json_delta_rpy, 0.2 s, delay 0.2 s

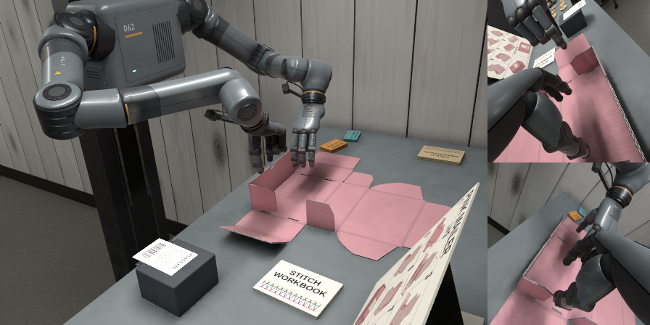R 521 -48 148, 0 3 -100, -4 100 3, 27, tips 17 17 124, 26 78 125, 6 43 74, -13 41 66. L 531 115 104, 0 -1 -100, -27 96 -1, 83, tips 17 3 124, 28 -96 125, 6 -96 125, -17 -97 121. Base. Camera 1089 -875 627, -55 72 -43, 81 58 -8

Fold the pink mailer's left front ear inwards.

{"right": {"position": {"x": -7.2, "y": 21.7, "z": -20.5}, "rotation": {"roll": -0.7, "pitch": 0.1, "yaw": 0.0}, "grip": 0.38}, "left": {"position": {"x": -5.2, "y": 21.5, "z": 7.8}, "rotation": {"roll": -1.0, "pitch": -0.2, "yaw": 7.8}, "grip": 0.87}}
